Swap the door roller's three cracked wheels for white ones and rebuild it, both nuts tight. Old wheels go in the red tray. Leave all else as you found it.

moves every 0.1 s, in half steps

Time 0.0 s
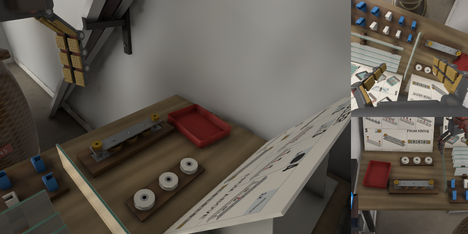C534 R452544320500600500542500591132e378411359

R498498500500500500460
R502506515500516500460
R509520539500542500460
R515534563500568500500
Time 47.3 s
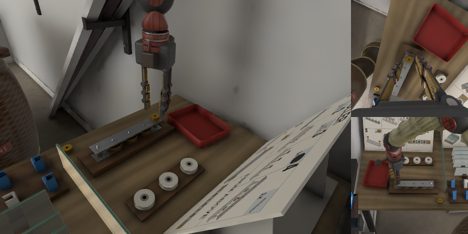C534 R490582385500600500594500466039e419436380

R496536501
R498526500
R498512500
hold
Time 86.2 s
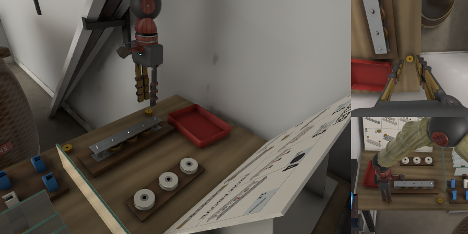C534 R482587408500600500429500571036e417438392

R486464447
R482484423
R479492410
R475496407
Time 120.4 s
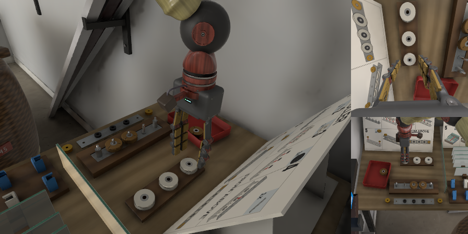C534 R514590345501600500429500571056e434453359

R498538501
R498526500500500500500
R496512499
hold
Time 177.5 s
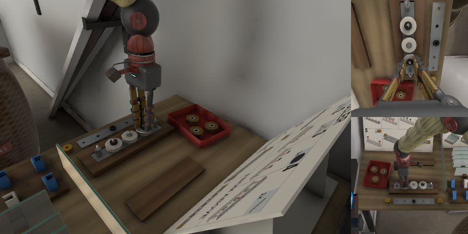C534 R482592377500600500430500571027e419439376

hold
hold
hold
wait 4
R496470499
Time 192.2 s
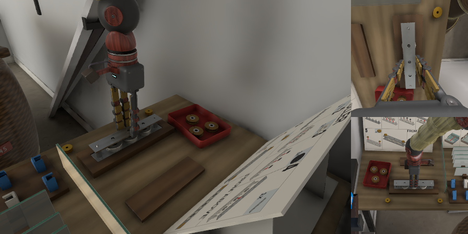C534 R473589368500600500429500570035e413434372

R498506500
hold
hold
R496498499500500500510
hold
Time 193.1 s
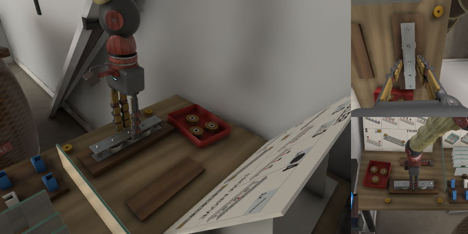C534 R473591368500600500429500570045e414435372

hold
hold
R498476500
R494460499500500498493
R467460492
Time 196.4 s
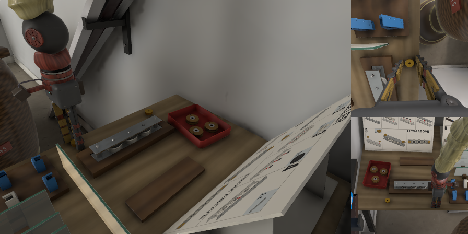C534 R436600366500600500429500570038e402432369

R496496499500500500476
hold
R498498500
hold
hold
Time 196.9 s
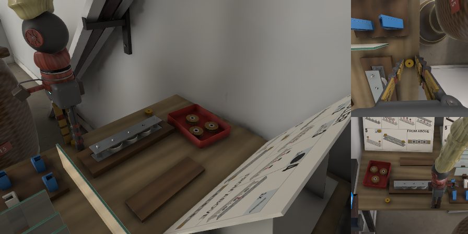C534 R436600366500600500429500570032e402432369

hold
hold
hold
hold
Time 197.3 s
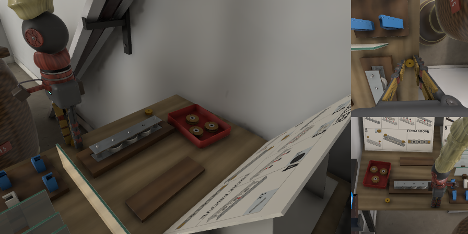C534 R436600366500600500429500570024e402432369

hold
hold
R498498500
hold
R498500500
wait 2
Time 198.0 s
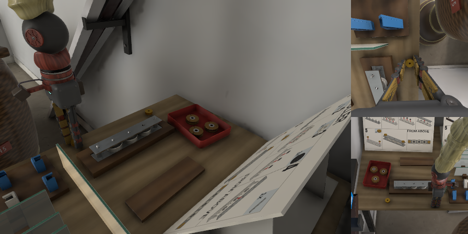C534 R436600366500600500429500570024e402432369

R498480500
R498458500
R498436500
R501428496
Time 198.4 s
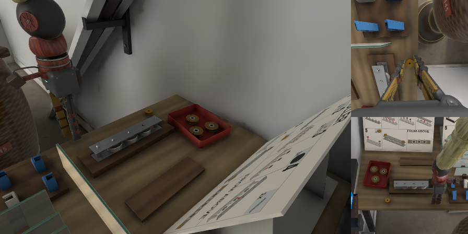C534 R436591366501600500429500570024e396427370

R526442480
R553464461
R575484446
R582494442
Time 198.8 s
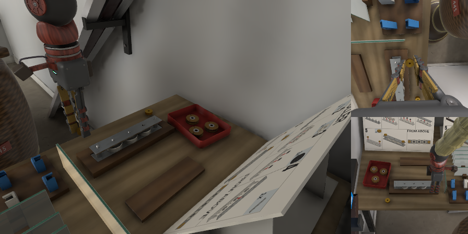C534 R448584357500600501429499570024e395424367

R565502452
R541506469
R518502486
hold
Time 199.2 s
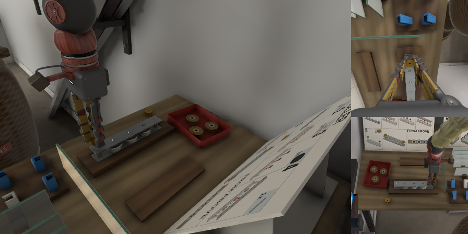C534 R456586352500600500429499570024e402428363

R498496500
hold
hold
hold
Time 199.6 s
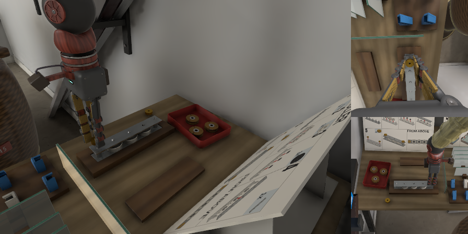C534 R456586352500600500429500570024e402428364

R499502498
R499506498
R499510498
R498508500
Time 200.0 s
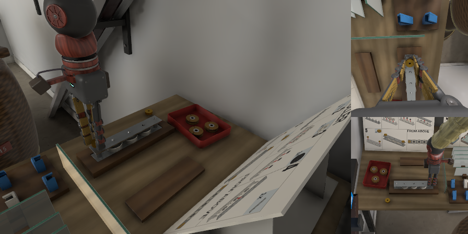C534 R457588351500600500429500570024e403429363

R498504500
hold
hold
R498500500500544500500
R498500500500588500500
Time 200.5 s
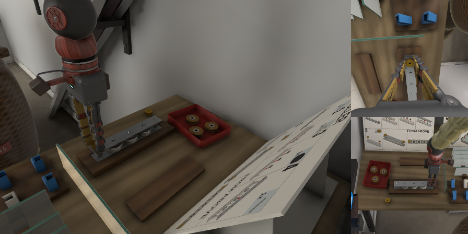C534 R456588351500600500437500578024e403429363

R500500500500606500500
R500500500500608500500
R500500500500608500500
R500500500499608498500
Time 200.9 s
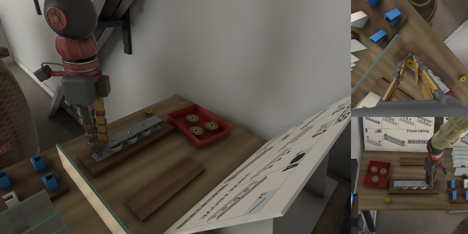C534 R456588351499600500510500600024e404429363

R500498500499610498500
R500498500500610498500
R500498498500608500500
R500498498500608500500
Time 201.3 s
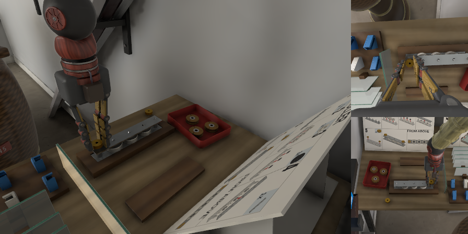C534 R456588351500600500577500563024e404429363

R500498500498608500500
R500500500498608500500
R500498500498608500500
R500498498500610500500
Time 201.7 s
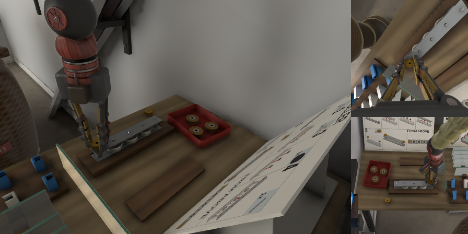C534 R456588351500600500600500500024e404429363

R499498498500610498500
R499498498499608498500
R499500498498608500500
R499498498500608500500
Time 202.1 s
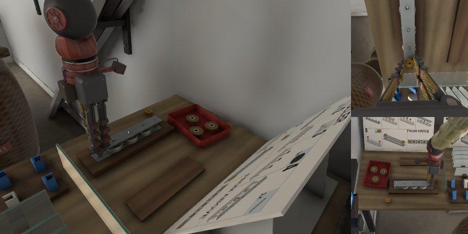C534 R457588352500600500564500423024e404429363

R499498498498608500500
R499498498498602500500
R499498498498566500500
hold
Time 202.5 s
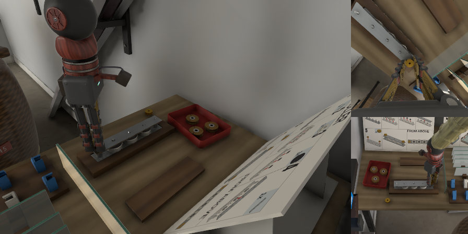C534 R457588352500600500502500400024e404429363

hold
hold
R497498497500500500510
R497498497500500500509
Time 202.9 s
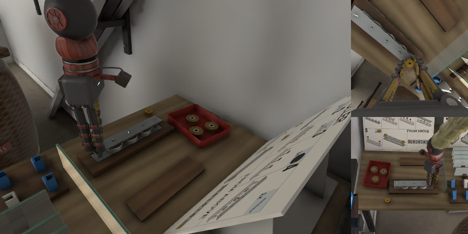C534 R457588351500600501501501400024e404429363

hold
hold
R496498499
hold
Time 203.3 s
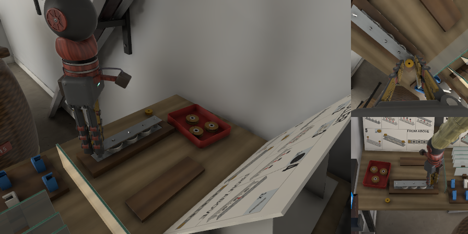C534 R457588351500600500501500400033e404430363

R498496501500476500500
R498496500500432498500
R498496500500398498500
R496498499500388500500
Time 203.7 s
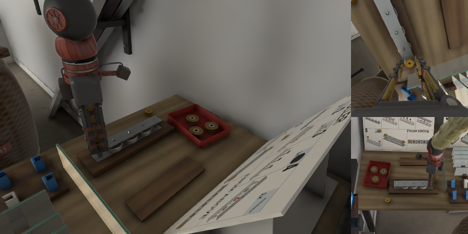C534 R457588351500600500542500409033e403429363

R498498500500386500500
R498496500500386500500
R498496500500386500500
R496496499500386500500
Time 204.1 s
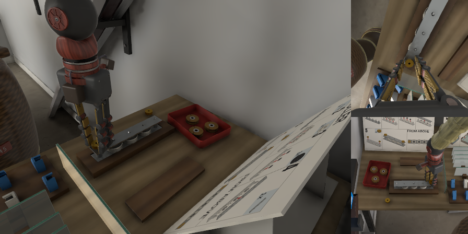C534 R457588352500600500598500480033e404429363

R496498499502386500500
R499496498502386500500
R499496498500386500500
R498496500500386498500
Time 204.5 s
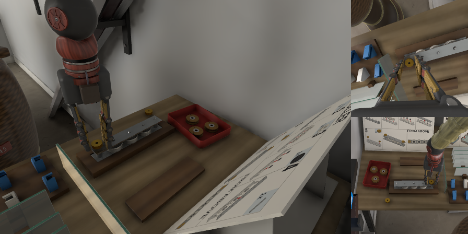C534 R457588351500600500580500559033e404429363

R496498501502388500500
R498498500500388500500
R499498498500386500500
R498496500500386500500
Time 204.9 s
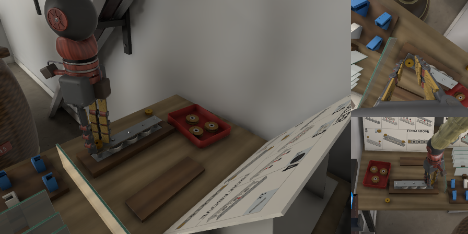C534 R457588351500600500510500599033e404429363

R498496500500386500500
R496496499500386500500
R496498499502386500500
R498496500502386500500
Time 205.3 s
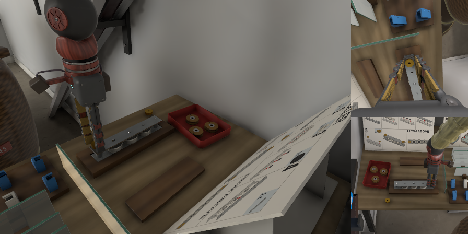C534 R457588351499600500433499575033e404429363

R499496498500386498500
R498496500500386498500
R496498499500388500500
R498498500500388500500
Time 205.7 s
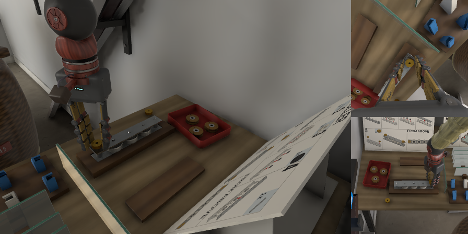C534 R457588351500600500400500501033e404429363

R498498500500386500500
R498496500500386500500
R496496499502386500500
R496496499502386500500
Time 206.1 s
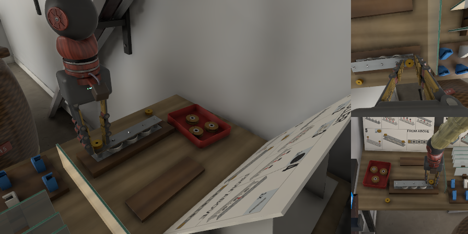C534 R457588351499600500432500427033e404429363

R498496500500412498500
R498496500500456498500
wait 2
R498498500500500500481
hold
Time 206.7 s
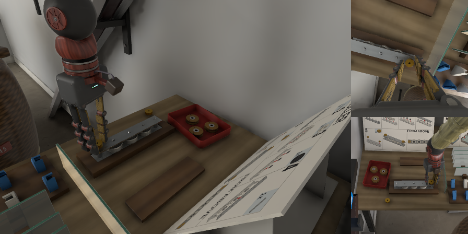C534 R457588351500600500457500410033e404429363

hold
hold
hold
hold
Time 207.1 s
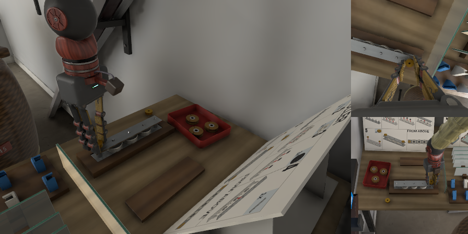C534 R457588351500600500457500410025e404429363

hold
hold
hold
hold
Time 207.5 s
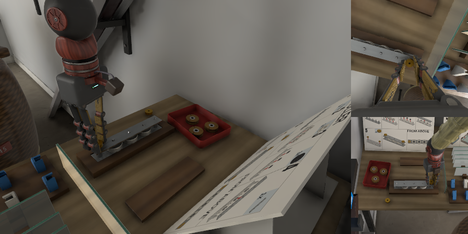C534 R457588352500600500457500410024e404429363

R499496498500524500500
R499496498500568500500
R498496500500602500500
R498496500498614500500
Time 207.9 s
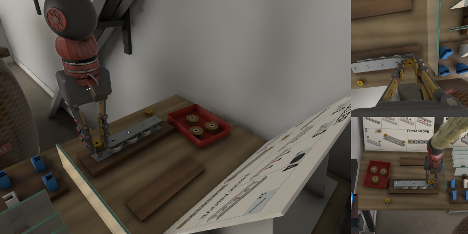C534 R457588351500600500417500444024e404429363

R498496500498614500500
R498496500500614500500
R498496500500614500500
R498496500500614500500
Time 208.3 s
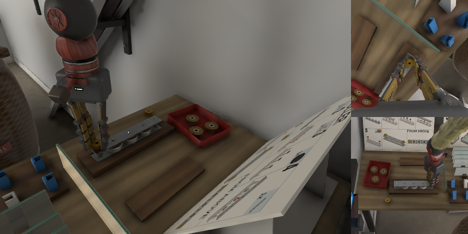C534 R457588351500600500403500524024e404429363

R498496500500614500500
R498496500500614500500
R498496500500614500500
R498496500500614500500
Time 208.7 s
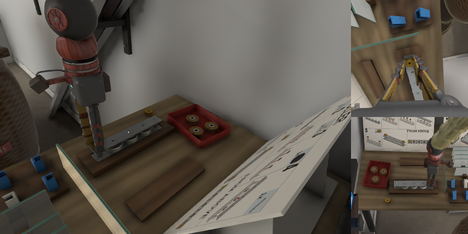C534 R457588351500600500452500588024e404429363

R498496500500614500500
R498496500500614500500
R498496500500614500500
R498496500498614500500
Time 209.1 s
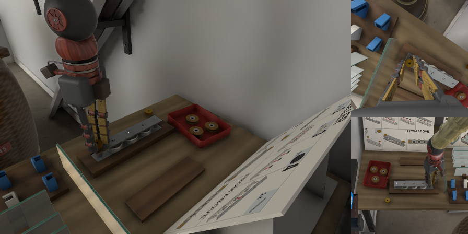C534 R457588351500600500533500594024e404429363

R498496500498614500500
R498496500498614500500
R498496500500614500500
R498496500500612500500
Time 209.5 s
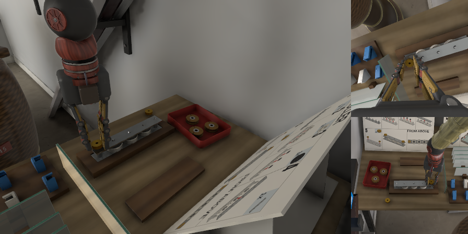C534 R456588351500600500592500539024e404429363

R498496500500612500500
R498496500498614500500
R500496500498614500500
R500496500500614500500
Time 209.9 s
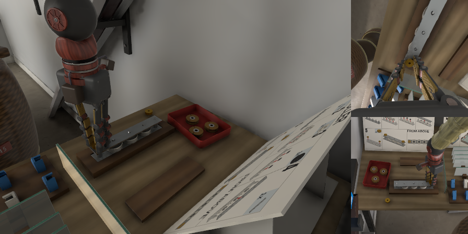C534 R456588351500600500591500459024e404429363

R500496500500614500500
R498496500500614500500
R498496500498614500500
R498496500498614500500
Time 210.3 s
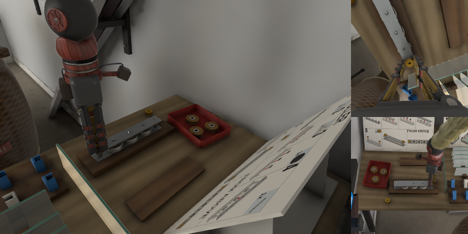C534 R456588351499600500531500405024e404429363

R498496500498590500500
R499496498500546500500
hold
hold
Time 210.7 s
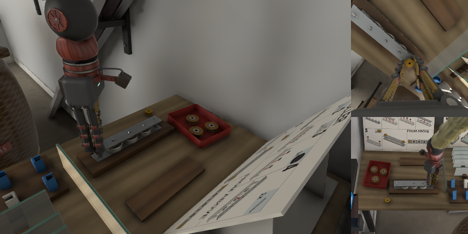C534 R457588351499600501500501400024e404429363

R498496500499500498510
R498496500499500498509
hold
R499496498500498500500
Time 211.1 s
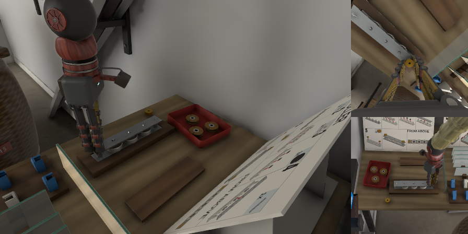C534 R457588351500600500500500400026e404429363

hold
hold
R496498501500492500500
R496498501500454500500
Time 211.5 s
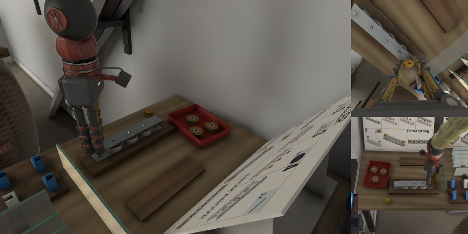C534 R457588351500600500507500400033e404429363

R496496499500412500500
R498496500500390500500
R498496500500386500500
R498498500502386500500
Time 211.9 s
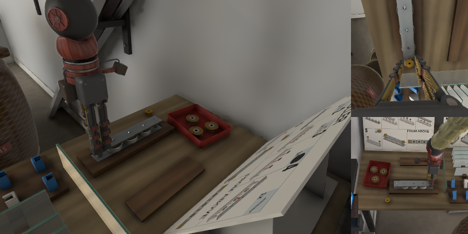C534 R457588351500600500568500427033e404429363

R496498499502386500500
R497498497500388498500
R496496499500388498500
R498496500500386500500
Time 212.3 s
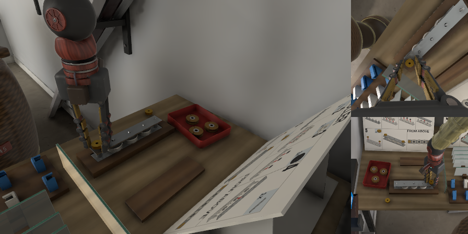C534 R456588351500600500599500511033e404429363

R500496500500386500500
R498496500502386500500
R497496497502386500500
R497498497500386500500
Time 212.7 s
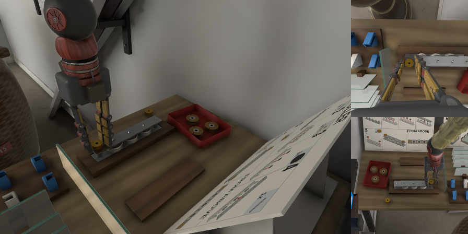C534 R457588351500600500558500581033e404429363

R498498500500386500500
R498496500500386500500
R498496500500386500500
R496498499500388498500
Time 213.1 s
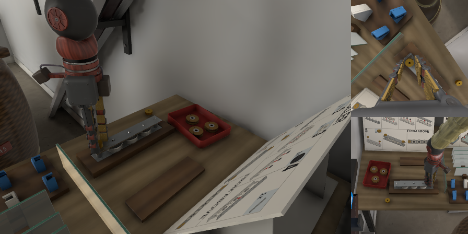C534 R457588351500600500479500598033e404429363

R498498500500388498500
R498496500500386500500
R498496500500386500500
R498496500500386500500
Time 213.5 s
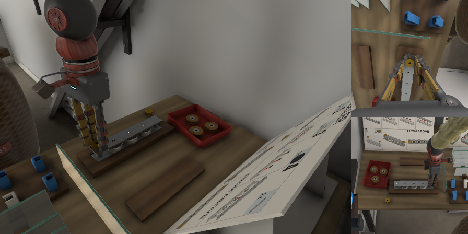C534 R457588351500600500420500559033e404429363

R496498499500386500500
R498496500500386500500
R496496499502386500500
R498496500502386500500
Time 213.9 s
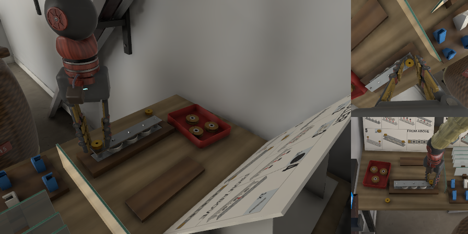C534 R457588351500600500405500470033e404429363

R498498500500386498500
R498498500500386498500
R496498499500394500500
R496496499500434500500
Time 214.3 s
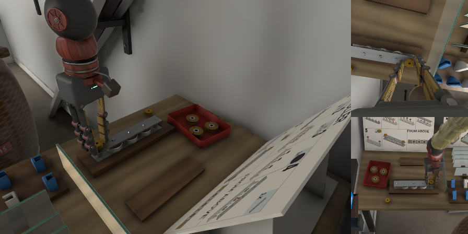C534 R457588351500600500453500412033e404429363

R498496500500476500500
hold
R498498500500500500481
hold
hold
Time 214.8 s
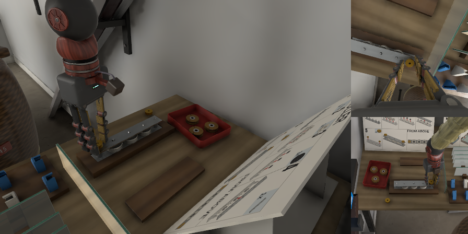C534 R457588351500600500457500410033e404429363

hold
hold
hold
hold
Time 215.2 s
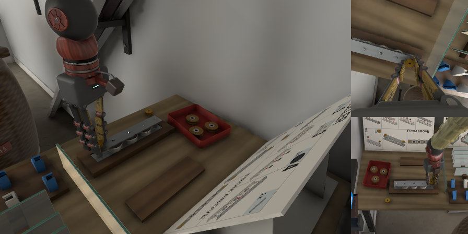C534 R457588351500600500457500410024e404429363

hold
hold
hold
R496496499500508500500
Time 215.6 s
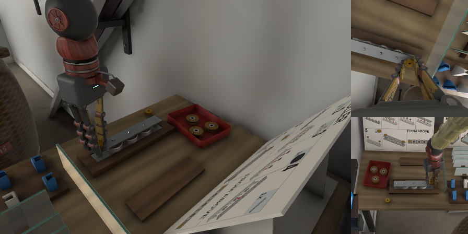C534 R457588351500600500456500410024e404429363

R496496499500546500500
R498496500500588500500
R499496498500610500500
R499496498500614500500
